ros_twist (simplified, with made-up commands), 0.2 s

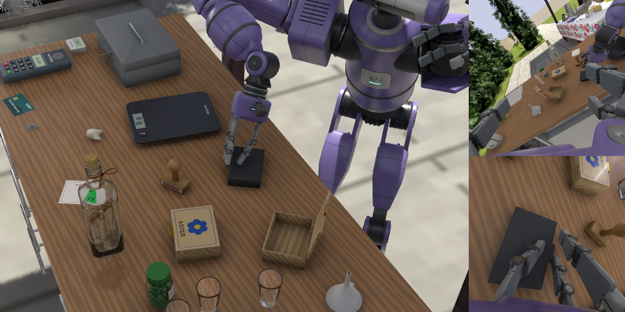R 521 -272 1058, 56 -7 -83, 28 -92 26, 33. L 395 150 1386, 67 -69 -28, -74 -57 -36, 128. Camera 1753 158 2231, -70 -25 -67, -35 94 1

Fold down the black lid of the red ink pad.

right_twist: {linear: {x: 0.000, y: 0.002, z: 0.062}, angular: {x: 0.00, y: 0.00, z: 0.00}}
right_gripper: {position: 0.029}
left_twist: {linear: {x: 0.000, y: 0.000, z: 0.000}, angular: {x: 0.00, y: 0.00, z: 0.00}}
left_gripper: {position: 0.128}
